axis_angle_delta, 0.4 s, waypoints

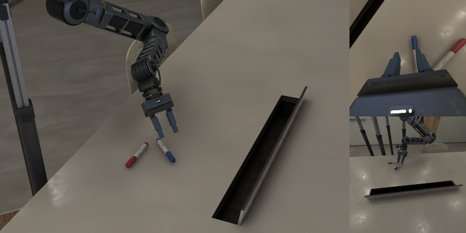R 523 -359 823, 13 -61 -78, -99 -9 -10, 42. Camera 24 -1900 1941, 27 79 -55, 94 -35 -4

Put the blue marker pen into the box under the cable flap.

position: -1.9 3.3 -1.0; rotation: -0.37 0.90 -0.22 5.8
